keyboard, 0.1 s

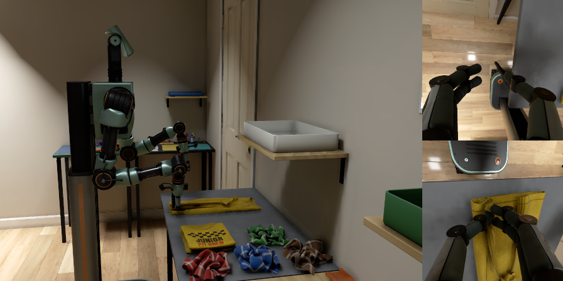R -158 620 1666, -9 94 34, -21 -35 91, 0, tips 0 -7 147, 12 5 147, -12 5 147. L -131 537 2077, 19 98 -3, 20 -7 -98, 35, tips 0 27 145, 12 -26 146, -12 -25 146. Base. Camera 1413, 0 18 98, 100 -1 0

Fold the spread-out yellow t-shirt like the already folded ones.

R> f1 w1
